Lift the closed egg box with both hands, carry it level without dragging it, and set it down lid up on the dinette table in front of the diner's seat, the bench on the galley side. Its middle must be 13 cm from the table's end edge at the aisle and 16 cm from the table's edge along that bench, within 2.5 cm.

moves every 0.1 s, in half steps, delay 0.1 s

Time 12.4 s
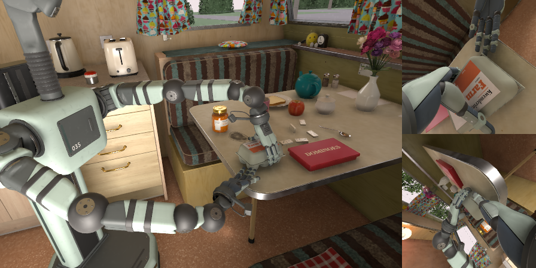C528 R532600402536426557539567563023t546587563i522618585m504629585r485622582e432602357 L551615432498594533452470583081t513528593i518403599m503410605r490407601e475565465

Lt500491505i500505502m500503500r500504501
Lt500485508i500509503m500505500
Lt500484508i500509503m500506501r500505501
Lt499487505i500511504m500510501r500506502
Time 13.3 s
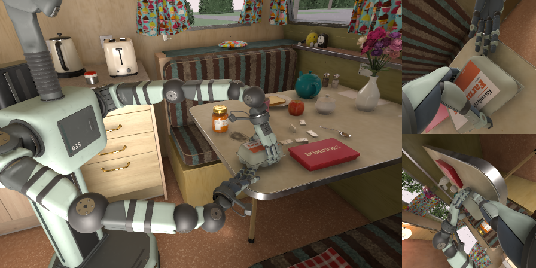C528 R532600402536426557539567563023t546587563i522618585m504629585r485622582e432602357 L551615433498594533453470583081t512519599i518406601m503411605r489408601e475565465

R503496508
R503494508 L496502501t500492503i500512504r501507502
R499492504 L494498502
R496488501 L494494502
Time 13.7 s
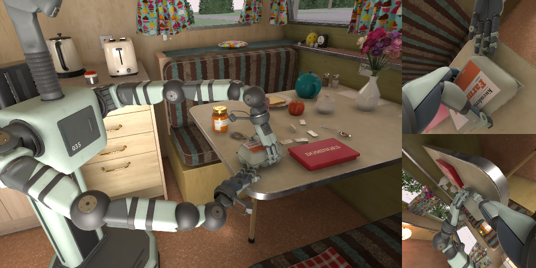C528 R533600403536426557539567563023t546587563i522618585m504629585r485622582e433601358 L551615433497594533453470583081t513519599i517406601m503412605r489408601e475565466

R494484502 L492490503t498493502r500507502
R491480505 L491482505e499494504
R489476506 L489476506e499492504
R491480503 L489478506e499494504
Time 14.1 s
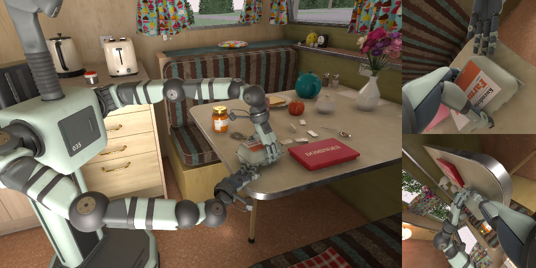C528 R533597404536426557539567562024t546587563i522618585m504630584r485622582e432601355 L551613433497595532453470583081t514519599i517407602m503412605r489409602e475563466

R492486503m499498502 L489484504e499494503
R494492502 L492490503t496492502r501507502
R496496501m499497503 L494494500
hold
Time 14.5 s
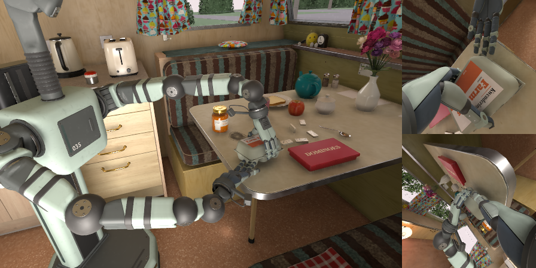C528 R532595405536426557539567562024t546587563i522618585m504630585r485622582e431601354 L550610434498595532453470583081t514519599i517408602m503413605r489410602e475562467

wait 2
Rm499498502
Lt495491503i501512503m500511501r501508502
Rm499498503 Lt494490503i501513503m500512501
Rm499499502
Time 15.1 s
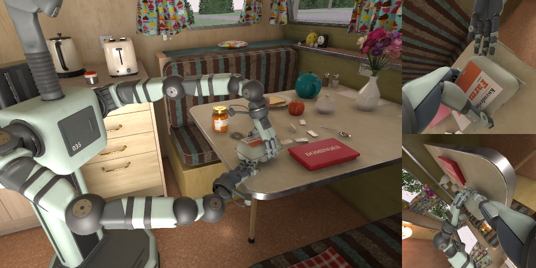C528 R532595405536426557539567562023t546587563i522618585m504628586r485622582e431601354 L550610434498595532453470583081t514520598i517409602m504413605r490410602e475562467

Rm500498502 Li501510503m500511501
Rm500499501
hold
hold
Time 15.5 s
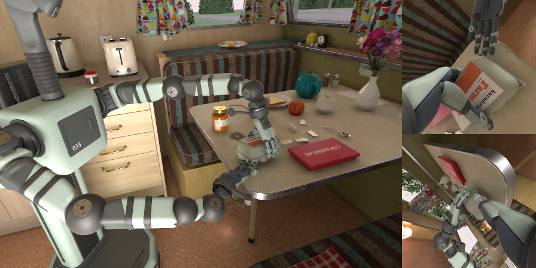C528 R532595405536426557539567562023t546587563i522618585m503628586r485622582e431601354 L550610434497595532453470583081t512520599i518409602m504413606r490410602e475562467

hold
R493486504 L489488506t497489503r500508502
R490474509 L487476511
R485456520 L482456521502500499500
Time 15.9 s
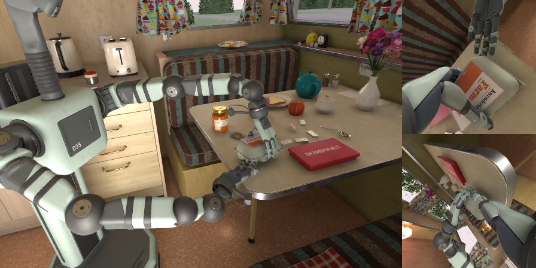C528 R532593405536426557539567562023t546587563i522618585m503629586r485622582e431600353 L550609434498595532453471583081t513520599i518409602m504413606r490410602e475560467

R483442531 L475440533504500499500
R478432543502498499500m501498502 L471430545506500498500
R473430553 L467428553508500499500e485450520
R472434562500496500500 L466432562508502499500e484454522
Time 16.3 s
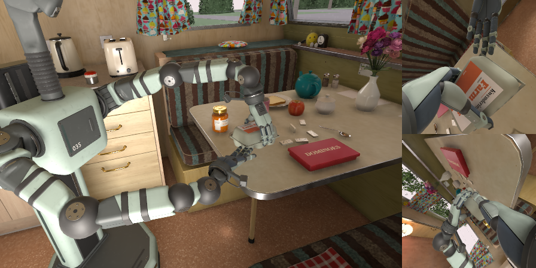C528 R528581413536426557539567563023t546587563i522618585m503629586r485622582e430598350 L546596442498594535452469582081t513519599i518409602m504413606r490410602e472547471

R472442568 L468442568508502499500e480450521
R472452568500496500500 L467452566506502500500e480456517
R474464561 L469464559504502501500e482464514
R481476544499498498500 L476478544504502501500
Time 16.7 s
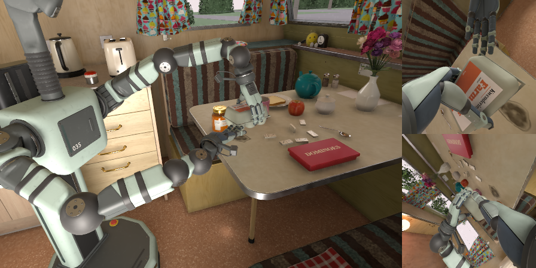C528 R523570427534426558537568564023t546587563i522618585m503629586r485622582e432596352 L540584457499592539453465581081t513519599i518409602m504413606r490410602e467536474

R488486527 L483488527
R493492511 L489494510
R496496501502500499500m502499501
hold
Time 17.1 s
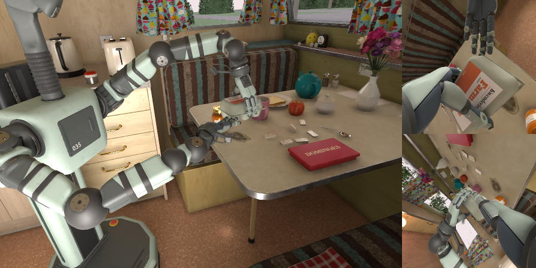C528 R521568433534427559536568564023t546587563i522618585m503629585r485622582e433596354 L538582462499592540454464581081t513519599i518409602m504413606r490410602e465534475

Rm502499502
L494498502
R494494506m502498503 L492494507
R489492518m502497503 L489492516500502500500e493488504
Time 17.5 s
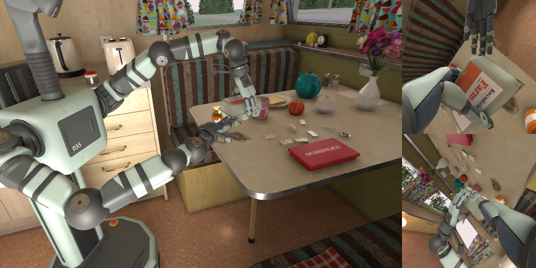C528 R521568433534426559536568564024t546587563i522618584m503630585r485622582e433596354 L538582462499592540454464581081t513519599i518409602m504413606r490410602e465533475

R484488535500498500500m502496505 L482488533e483476506
R477484552500496500500m502496504 L475486551e481476506
R471480571499496498500m502498502 L468484569501504497500e478472511
R466482583499496498500m501497503 L463484580e475470514
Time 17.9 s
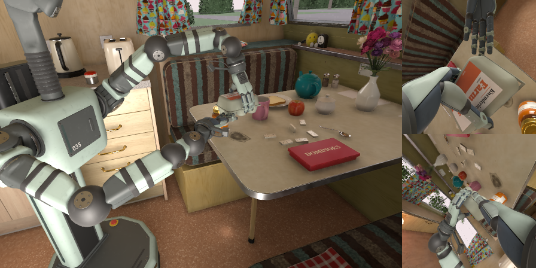C528 R517565442533427560535568565023t546587563i522618584m505628587r485622582e435595358 L534580471499592540455464582081t513519599i518409602m504413606r490410602e460527476

R466486587500496500500m501499500 L462486584501504497500e477474520
R465490585502496499500m500499500 L462490584501504497500t497489503i500511503r501509502e479476526
R470492575502496499500i500502497 L468494574502504499500e483482527
R474494561500496500500m500498502 L473494559
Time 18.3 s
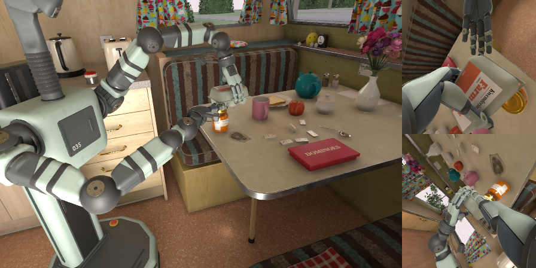C528 R510563461531427561533568566024t546587563i522618584m504629585r485622582e438596368 L527578490502592540457465583081t513519599i518409602m504413606r490410602e454521481

R482496540 L482496540
R488498521 L486496521
R492498509 L492496509
Rm500498503
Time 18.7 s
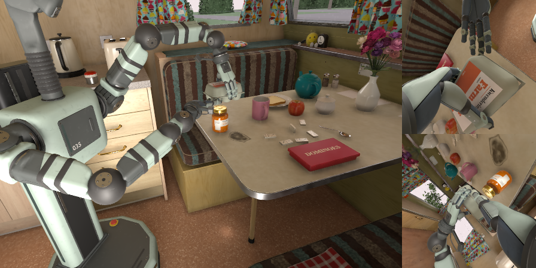C528 R508563469530427562532568566024t546587563i522618584m504629585r485622582e438595371 L524577498502592540457464583081t514519599i517409602m504413606r490410603e453520483

hold
hold
hold
L495496497
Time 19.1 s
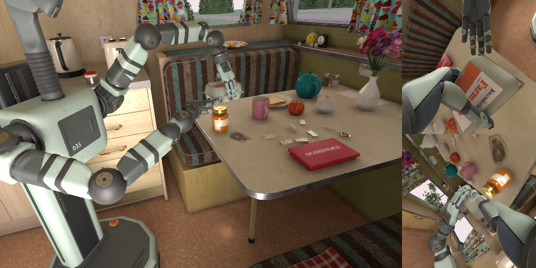C528 R508563469530427562532569566024t546587563i522618584m504629585r485622582e438595372 L524577498502591540457464583081t514519599i517409602m504413606r490410603e453520484

L492496496
Rm499498503
L495496497
hold
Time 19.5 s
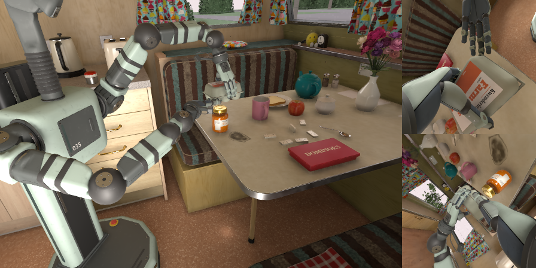C528 R507563469530427562531569566024t546587563i522618584m503630585r485622582e438595371 L524577498502591540457464583081t514519599i517409602m504413606r490410603e453519483

hold
hold
Rm501498502e503486497
R497496499e505472490
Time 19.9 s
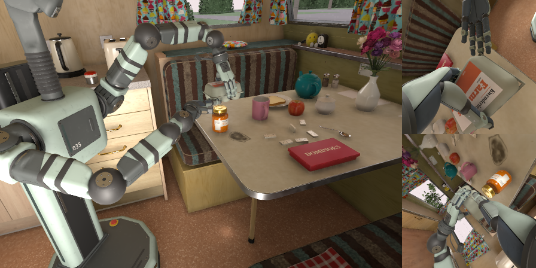C528 R508563469530427562531569565024t546587563i522618584m503629586r485622582e439594371 L524577498502592540457464583081t514519599i517409602m504413606r490410603e453519483

Rm501498501e507464489
R497496499m501499501e505462490
R497494499501500497500m501498502e507458496
R495496504e504470501 L494496502
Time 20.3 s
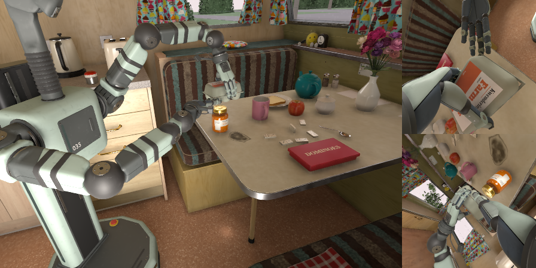C528 R508563469530427562531569566024t546587563i522618584m503630584r485622582e440585368 L524577498502591540457464583081t514519599i517409602m504413606r490410603e453519483

R493496511m501497503e503490509 L491496511i502510503r500509502
R485494526502498499500m501497503e506500523 L485496526499502498500
R481496544 L480498542e492492526
R474496561502498499500m501496504 L476498561
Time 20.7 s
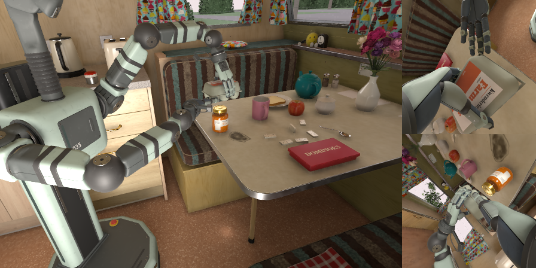C528 R505563475529427562531569566024t546587563i522618584m504630584r485622582e441583372 L522577504502592540458465584081t514519599i518409602m504413606r490410603e451518486

R469496573 L471498573500502500500
R469498578500498500500 L469500578
R469498578m500496504 L469500578502502499500
R471498571m500496504 L471500571
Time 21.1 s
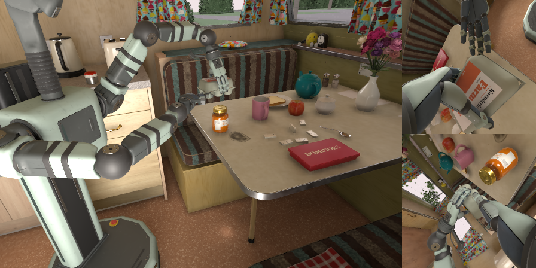C528 R499563492528428563529569566023t546587563i522618584m504629585r485622582e442583384 L516578521503592539459465584081t514519599i518409602m504413606r490410603e450518496

R474498561502498499500m500496505 L474500561
R479498545 L479500545
R486498528 L486498528
R492496513m499497504 L491496511
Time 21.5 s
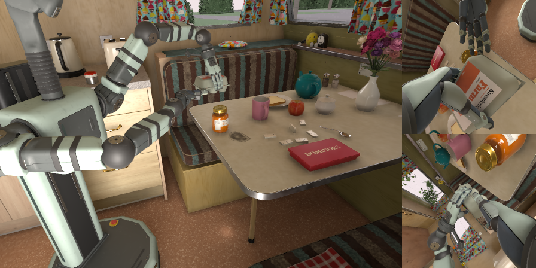C528 R496563503528427563529569567023t546587563i522618584m504629586r485622582e441583393 L512578532503592540459465584081t514519599i518409602m504413606r490410603e448519502

L494498502
R496496499
hold
Rm499496504
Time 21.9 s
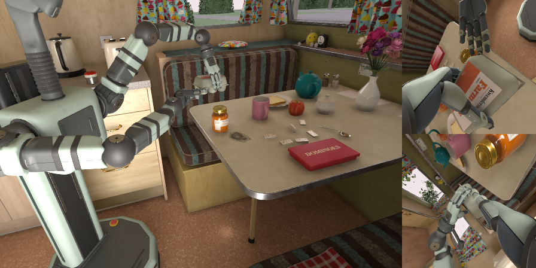C528 R495563503528428563529569566024t546587563i522618584m504629585r485622582e441583394 L512578532503592540459465584081t514520599i518409602m504413606r490410603e448519503

R496500499 L497500499
R496510499e499518504 L497510497e504518505
R497524499m499497503e499534504 L497526497e501534504
R497538499e499544504 L497538499e501546504
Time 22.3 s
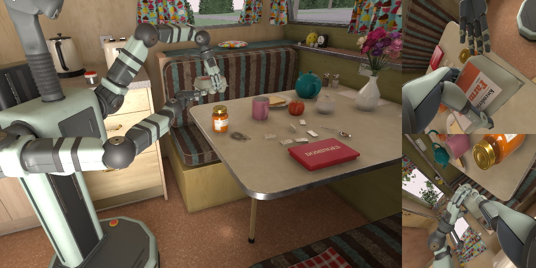C528 R495567503528428563529569566024t546587563i522618584m504629586r485622582e441587394 L512582532503592540459465584081t514520599i518409602m504413606r490410603e448522503

R497546499e497550505 L497546499e504548501
R496554499e497556505 L497556497501500497500e509550495
R496550499e497552505 L497552497e508548497
R497540497e499546504 L497542497e503548503
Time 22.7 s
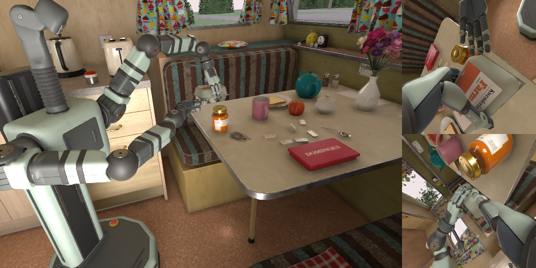C528 R495578503528428563529569566024t546587563i522619584m504629585r485622582e441598394 L512594532503592540459465584081t513520599i518409602m504413606r490410603e449532502

R497538499e499546504 L496538499e504548505
R496540499m499496504e500546506 L496540499e504548505
R496542499m499496504e497546505 L497544499i500511503e505548503
R497542499e499548504 L497544497e505548503
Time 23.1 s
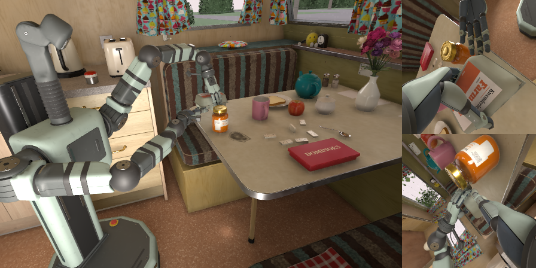C528 R495588503528428563529569566024t546587563i522619584m504629585r485622582e441608394 L512603532503592539459465584081t513520599i518409602m504413606r490410603e449543502

R497540499e499546504 L497540497e503548503
R497534499m499496505e499542504 L497534499e501546508
R497520499e499532504 L497520499e499538511
L497506499e500516506
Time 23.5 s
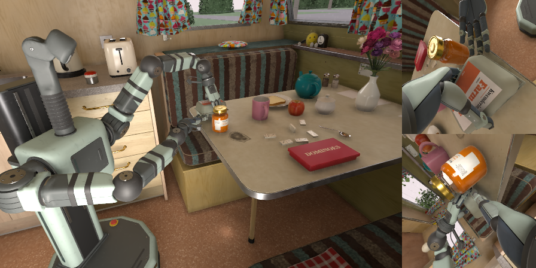C528 R495596503528428563529569566024t546587563i522619584m503629586r485622582e441616394 L512611532503592539459465584081t513520599i518409602m504413606r490410603e448552503

R496498499m499496504 Le503504503
hold
hold
hold
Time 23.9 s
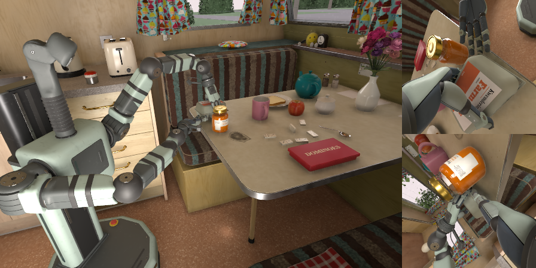C528 R495596503528428563529569566023t546587563i522619584m504628586r485622582e441616394 L512611532503592539459465584081t513520599i518409602m504413606r490410603e448552503

R498502501i500500499 L501500502
R499506503m499497503 L504502507
R499506503 L520504521
Ri500503496 L532504534
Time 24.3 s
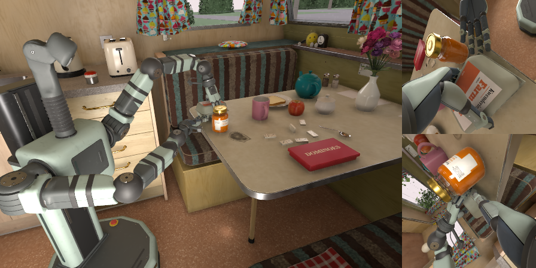C528 R495597504528427563529569567022t546587563i522617586m503628587r485622582e441617395 L514612534503592540459465584081t514519599i518409602m504413606r490410603e449554506

L534504539
Rm501502498 L528504535
Rm501503497 L517502520
L506504506
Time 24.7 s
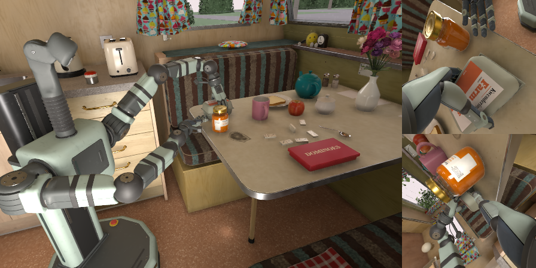C528 R496597504528427563529569567023t546587563i522618585m503627587r485622582e441617395 L521614542503592540459465584081t514519599i518409602m504413606r490410603e452563517

L500502500
hold
hold
hold
hold
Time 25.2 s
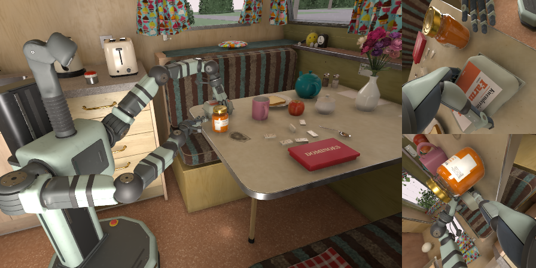C528 R496597504528427563529568567023t546587563i522618585m504629586r485622582e441617395 L521614542503592540459465584081t514519599i518409602m504413606r490410603e452563518

hold
R499498496
hold
R497498499
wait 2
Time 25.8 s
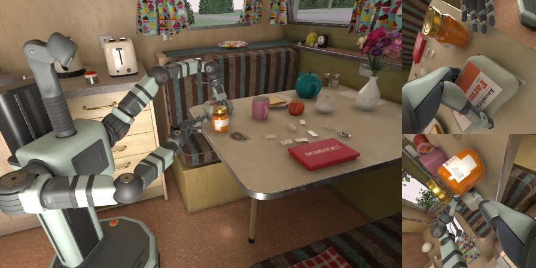C528 R496597503528427563529568567023t546587563i522618585m504629586r485622582e441617394 L521614542503592540459465584081t514521598i518409602m504413606r490410603e452563518

L497500499t499494503i501506502m500505501r500504501
Lt500501500i500500501m500500501r500500501
Li500499500m500499500r500499500
Lt500499500r500499499
Lt499499499i500501499m500499499r500499499
Lt499500499i500500499r500499499
Lt500504496i500496496m500495497r500496497
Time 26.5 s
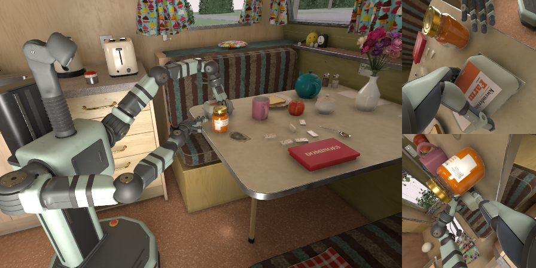C528 R496597504528427563529568567023t546587563i522618585m504629586r485622582e441617395 L521614542503592540459465584081t514522597i518406600m504410605r490408602e452563518

Lt498507494i500488492m500490493r500486490
Lt498509490i500484489m500482487r500485489
Lt498507492i500488493m500482488r500485489
Lt500504496i500494496r500492494
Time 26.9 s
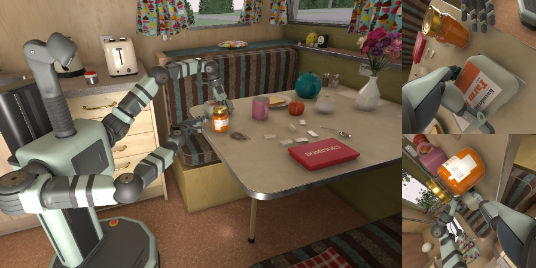C528 R496597504528427563529568567023t546587563i522618585m504629586r485622582e441617394 L521615542503592540459465584081t512530589i518392591m504395594r490393591e452563518

Lt501501499m500495496
Lt501500501r500498499
Lr500499499
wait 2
R493496492 L495490497
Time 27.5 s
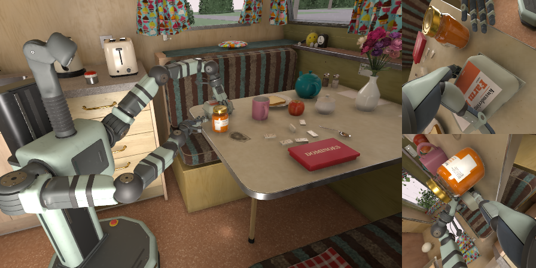C528 R496597504528427563529568567023t546587563i522618585m504629586r485622582e441617394 L521615542504592540459465584081t513531589i518390590m504390591r489389588e452563518

R488496483 L492480494
R482492470 L487464492
R476490459 L479452488
R472484452 L471446482
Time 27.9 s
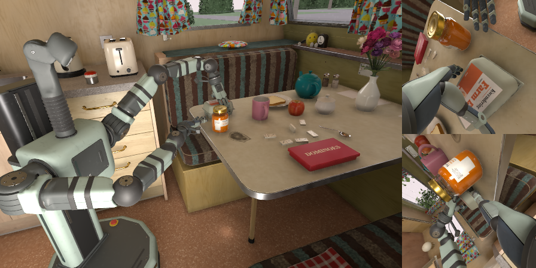C528 R493596499528427563529568567023t546587563i522618585m504629586r485622582e441617387 L520609541504592540459465584081t513531589i518390590m504390591r489389588e450561518

R470480449 L463444478
R471480451 L460448480
R472480454 L460456480
R480484466 L470470485
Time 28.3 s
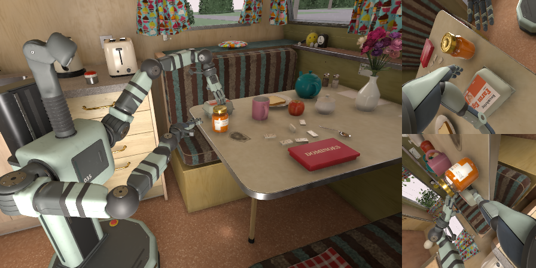C528 R487593488528427563529569567023t546587563i522618585m504629586r485622582e441616375 L512598537504592540459465584081t513531589i518390590m504390591r489389588e443553514

R489490480 L480482490
R493494492 L490492495
hold
L497498499
